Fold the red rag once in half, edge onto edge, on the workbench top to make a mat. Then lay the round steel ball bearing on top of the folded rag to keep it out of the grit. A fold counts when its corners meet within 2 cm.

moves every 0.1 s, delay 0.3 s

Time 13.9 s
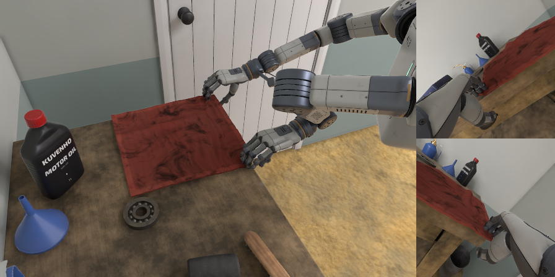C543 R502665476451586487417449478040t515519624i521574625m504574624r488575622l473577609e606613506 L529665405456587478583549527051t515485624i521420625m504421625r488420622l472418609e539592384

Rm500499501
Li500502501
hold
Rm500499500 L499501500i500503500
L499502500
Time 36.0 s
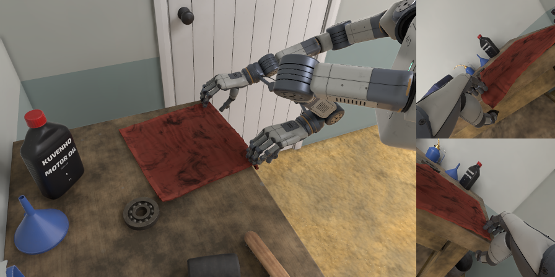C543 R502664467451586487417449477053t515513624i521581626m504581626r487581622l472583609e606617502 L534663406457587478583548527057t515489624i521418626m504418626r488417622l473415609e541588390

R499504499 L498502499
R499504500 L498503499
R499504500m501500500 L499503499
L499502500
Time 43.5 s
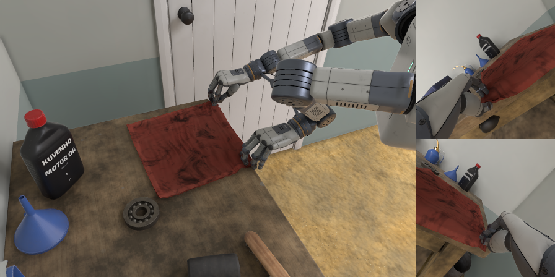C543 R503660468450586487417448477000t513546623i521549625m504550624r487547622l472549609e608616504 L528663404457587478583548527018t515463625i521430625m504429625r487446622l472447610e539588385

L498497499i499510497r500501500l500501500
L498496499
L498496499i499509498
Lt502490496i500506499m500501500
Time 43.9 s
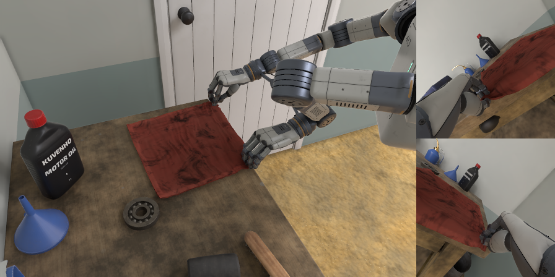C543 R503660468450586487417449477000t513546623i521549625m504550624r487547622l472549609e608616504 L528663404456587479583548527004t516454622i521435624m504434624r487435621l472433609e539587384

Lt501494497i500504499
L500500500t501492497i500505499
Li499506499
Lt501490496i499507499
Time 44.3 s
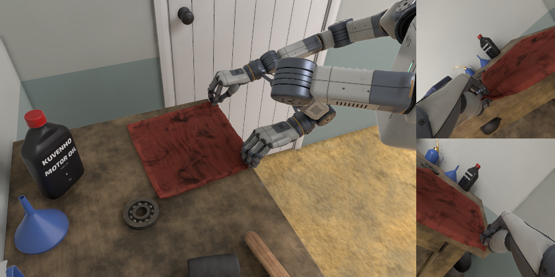C543 R503660468450586487417449477000t513546623i521549625m504550624r487547622l472549609e608616504 L527661403456587478583548527004t515453621i521435624m504434624r487436621l472435609e538586384

R500496500 L500496500t502488495i500508498m501503499
R500490500 L500490500t502487494r500501500e498496495
R500483499 L500482499t502486493i500509497e496492490
R499477498 L499477499t502485493i499510497m500504499l500501500e496485491
R498470498500500499500e500493504 L498470498t502484492e497475492
R497463498t504513495i499493497m500496499r500504500l500503500e494478509 L497464498t502483492i499511497e498468490
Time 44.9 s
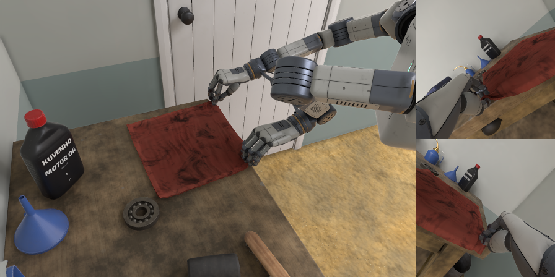C543 R503659468450586487417449477000t513546623i521549625m504550624r487547622l472549609e608615505 L527660404456587478583548527004t515454622i521435625m504434624r487436621l472435609e538585383

R496457496500499499500l500504500e490469511 L496458497500500499500e500463486
R494453496501500498500t503512495 L495454495e501461480
R494450494t503511496i499492497m501497498 L494451494m500504499e504461477
R495450493500500499500t502506498i499495498m501498499 L494451494501500499500e509459476
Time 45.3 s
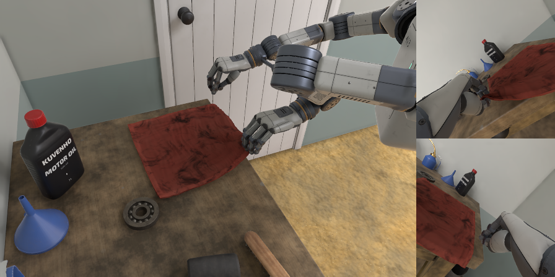C543 R502645466451586487417449477000t513546623i521550626m504550625r487548622l472550609e606609508 L526646403456587479583548527004t515453622i521435625m504435624r487437621l472436609e536575379

R494448493500499498500t501501499i499498499m500499500 L494450495e517450479
R494448493t501499499i500499499m499500500 L495450495e526444482
R495450494500500499500t501500499 L496451494e534445482
R495449494500500499500t501502499 L496450494500500499500e533456476
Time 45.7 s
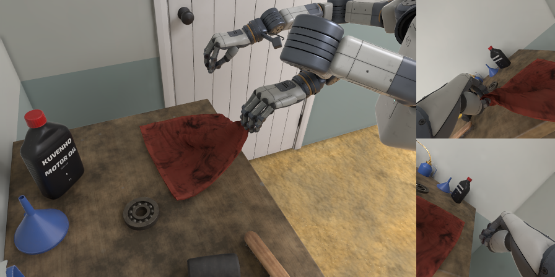C543 R499624464453587487416451477000t514545624i522551626m504550625r487551622l472553609e601598510 L524625400458588479584547527003t515453622i521435625m504435624r487437621l472436609e538557369

R497454495m501500500 L497454495e526472475
R498458495500500499500 L498459496e526476480
R499464497 L500464497e524480485
R501470498 L502470498500500500500e517487487
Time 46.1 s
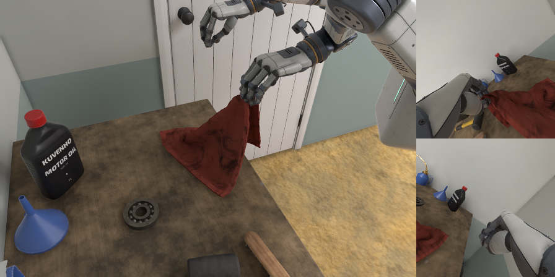C543 R497601462455588487415453476000t514544623i522551625m503550625r487551622l472553609e595588509 L522603398459589479585546527003t515453622i521435625m504435624r487437621l472436609e551535360

R502479499m500499500 L502478499
R502485499 L502484500
R501491500 L501491500
hold
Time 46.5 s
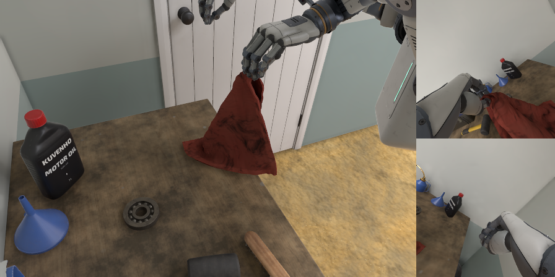C543 R497587460456589487414454476000t514544623i522552625m504550625r487551622l472553609e591580507 L521589397459589479585546527003t515453622i521435625m504435624r487437621l472436609e561527352

L500500500
hold
hold
hold
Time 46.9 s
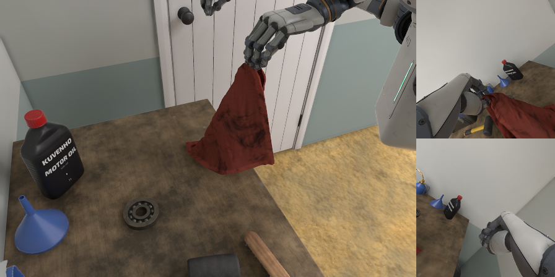C543 R497581460456589487415454476000t514544623i522552625m504550625r487551622l472553609e590578507 L522583397459589479585545527003t515453622i521435625m504435624r487437621l472436609e563526350

hold
hold
hold
hold
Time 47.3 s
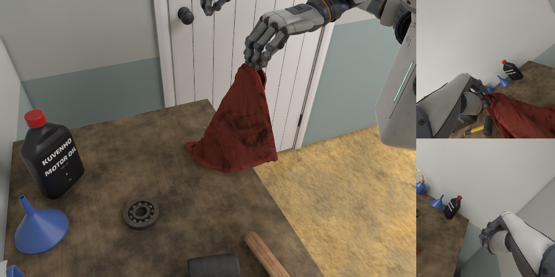C543 R497581460456589487415454476000t514544623i522552625m504550625r487551622l472553609e590578507 L522583397459589479585546527003t515453622i521435625m504435624r487437621l472436609e562526350

hold
hold
hold
hold
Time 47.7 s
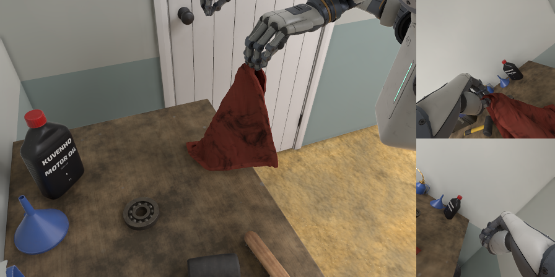C543 R497581460456589487415454476000t514544623i522552625m504550625r487551622l472553609e590578507 L522583397459589479585546527003t515453622i521435625m504435624r487437621l472436609e562526350

hold
hold
Rt500501499
hold
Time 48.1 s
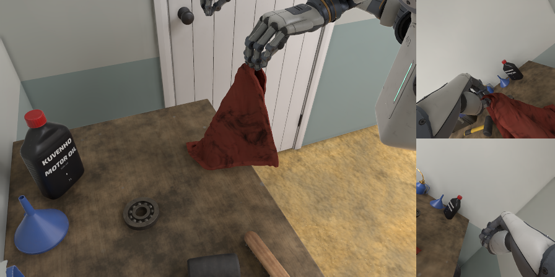C543 R497581460456589487415454476000t514544623i522552625m504550625r487551622l472553609e590578507 L522583397459589479585546527003t515453622i521435625m504435624r487437621l472436609e562526350

hold
hold
hold
hold
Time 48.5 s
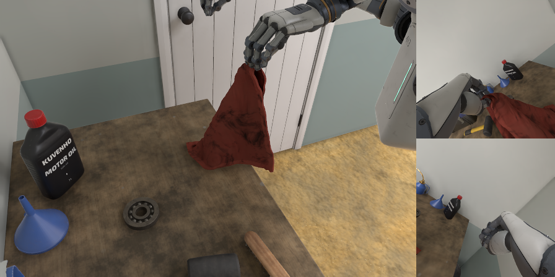C543 R497581460456589487415454476000t514543623i522551625m504550625r487551622l472553609e590578507 L522583397459589479585546527003t515453622i521435625m504435624r487437621l472436609e562526350

hold
hold
hold
Rt501502500
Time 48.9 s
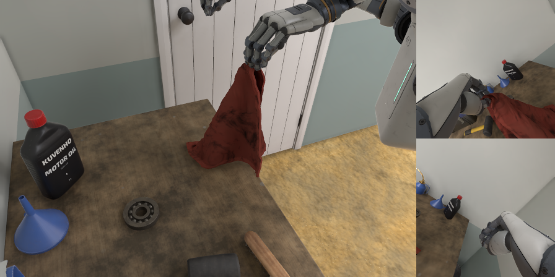C543 R497581460456589487415454476000t514543623i522551625m504550625r487551622l472553609e590578507 L522583397459589479585546527003t515453622i521435625m504435624r487437621l472436609e562526350

hold
hold
hold
hold
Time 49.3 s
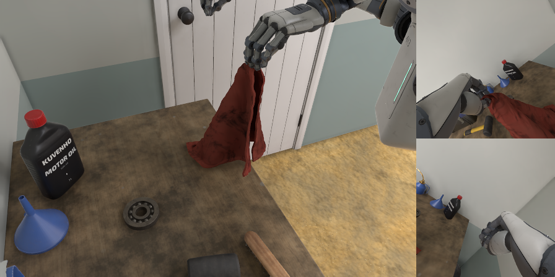C543 R497581460456589487415454476000t514543623i522551625m504550625r487551622l472553609e590578507 L522583397459589479585546527003t515453622i521435625m504435624r487437621l472436609e562526350

hold
hold
hold
hold
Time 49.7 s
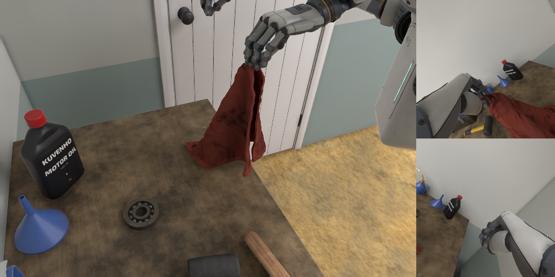C543 R497581460456589487415454476000t514543623i522551625m504550625r487551622l472553609e590578507 L522583397459589479585546527003t515453622i521435625m504435624r487437621l472436609e562526350

hold
hold
Rt500502499
hold
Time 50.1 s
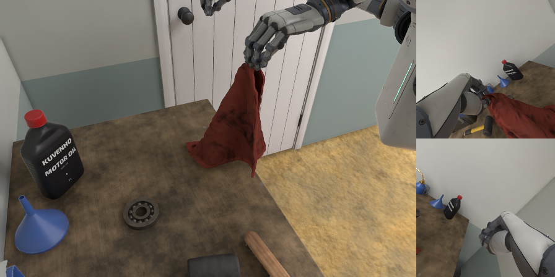C543 R497581460456589487415454476000t514543623i522551625m504550625r487551622l472553609e590578507 L522583397459589479585546527003t515453622i521435625m504435624r487437621l472436609e562526350

hold
hold
R504505502499500498500t500499500i500501501m500501500r500502500l500502500
R509512503496501497500t500488501i501511502m500507500r500508500l497511502
